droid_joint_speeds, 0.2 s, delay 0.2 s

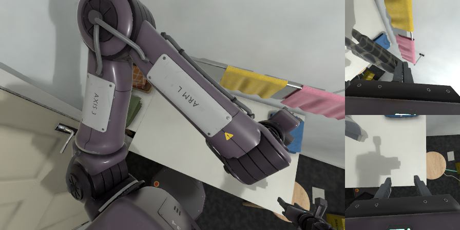R joints 101 66 -142 108 -31 -10 97, 443 -310 182, 26 14 -96, 46 -89 0, 56. L joints 130 21 -107 122 -68 -22 97, 515 1 536, 77 -15 -62, 62 0 78, 2. Torso joints 932. Base. Camera 229 97 988, 16 29 -94, 73 -68 -9

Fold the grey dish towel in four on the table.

[0.00, 0.00, 0.00, 0.00, 0.00, 0.00, 0.00, 0.49, 0.00, 0.00, 0.00, 0.00, 0.00, 0.00, 0.00, 1.00, 0.000, 0.000, 0.000, 0.00]
